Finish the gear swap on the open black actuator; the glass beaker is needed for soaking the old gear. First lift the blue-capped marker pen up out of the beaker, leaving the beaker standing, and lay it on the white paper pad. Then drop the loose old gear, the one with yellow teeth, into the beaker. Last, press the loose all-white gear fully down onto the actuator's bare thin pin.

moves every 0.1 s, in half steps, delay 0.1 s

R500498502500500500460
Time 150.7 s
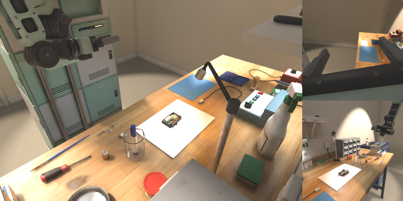C536 R457556423563507577576475440110e397472397

R509502497500504502460
R522506490501512504460
R540512481503522509500
R554516471504532513460
R561518464505536515472
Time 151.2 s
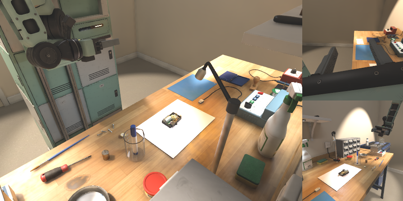C536 R461557421568508573572477435070e398472396

R562520460505538515500
R558524458505538515500
R552526456505538515500
R549528454505538515500
R545528451505538515500
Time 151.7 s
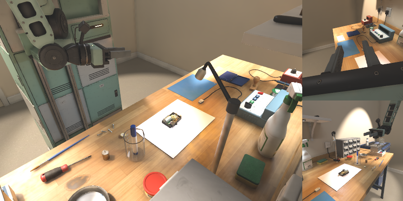C536 R477563409587516546548490413042e402473395

R539530450503538515500
R533532451503538517500
R527536450505540517500
R523536449505538515500
R517538448505538515500
